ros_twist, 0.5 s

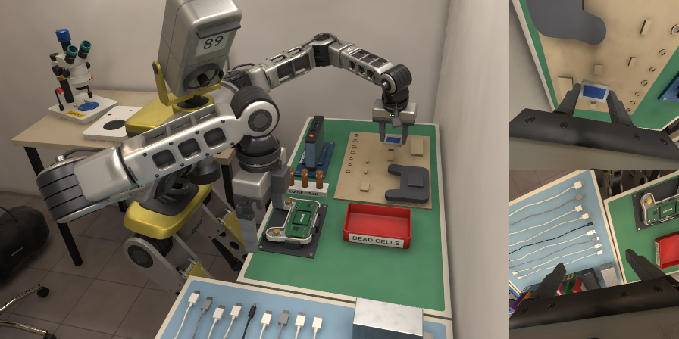R 354 -317 247, 0 0 -100, 0 100 0, 110. L 480 332 72, 0 25 -97, -100 3 0, 49. Base. Camera 607 -848 738, -37 75 -54, 92 39 -9

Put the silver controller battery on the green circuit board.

right_twist: {linear: {x: 0.000, y: 0.000, z: 0.000}, angular: {x: 0.00, y: 0.00, z: 0.00}}
right_gripper: {position: 0.110}
left_twist: {linear: {x: -0.094, y: -0.237, z: 0.075}, angular: {x: -0.15, y: 0.05, z: -0.90}}
left_gripper: {position: 0.046}
cmd_vel: {linear: {x: 0.000, y: 0.000}, angular: {z: 0.000}}
